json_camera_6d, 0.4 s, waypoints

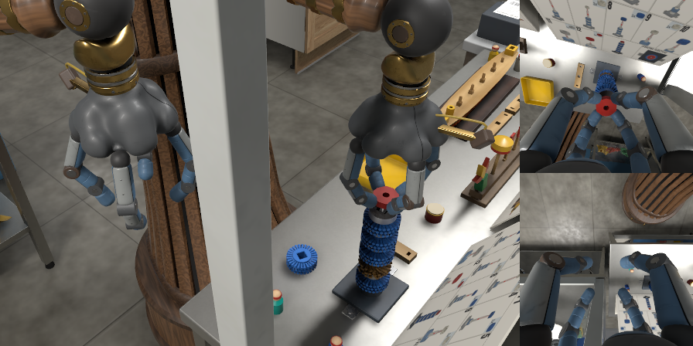R -165 27 775, 3 75 67, 100 -6 2, 76, tips 0 -48 179, 47 0 179, 0 47 179, -47 0 179. L 192 32 845, 3 75 66, 29 63 -72, 31, tips 0 25 176, 25 -1 177, -1 -26 177, -25 0 177. Base. Camera 832, -3 -75 -66
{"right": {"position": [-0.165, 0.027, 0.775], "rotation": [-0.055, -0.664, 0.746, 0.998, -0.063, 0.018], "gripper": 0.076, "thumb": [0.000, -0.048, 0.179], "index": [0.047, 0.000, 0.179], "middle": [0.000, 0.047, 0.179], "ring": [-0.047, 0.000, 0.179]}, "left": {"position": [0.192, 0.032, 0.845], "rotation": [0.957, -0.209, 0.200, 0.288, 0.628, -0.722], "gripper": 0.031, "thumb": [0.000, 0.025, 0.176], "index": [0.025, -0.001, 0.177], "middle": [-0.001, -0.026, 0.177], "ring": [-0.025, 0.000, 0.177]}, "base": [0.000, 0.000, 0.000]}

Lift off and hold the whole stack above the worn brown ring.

{"right": {"position": [-0.164, 0.028, 0.775], "rotation": [-0.055, -0.664, 0.746, 0.998, -0.062, 0.019], "gripper": 0.076, "thumb": [0.000, -0.048, 0.179], "index": [0.048, 0.000, 0.179], "middle": [0.000, 0.048, 0.179], "ring": [-0.048, 0.000, 0.179]}, "left": {"position": [0.188, -0.001, 0.835], "rotation": [0.968, -0.184, 0.170, 0.249, 0.637, -0.729], "gripper": 0.016, "thumb": [0.000, -0.001, 0.160], "index": [-0.015, -0.003, 0.147], "middle": [-0.002, 0.014, 0.148], "ring": [0.013, 0.002, 0.149]}, "base": [0.000, 0.000, 0.000]}
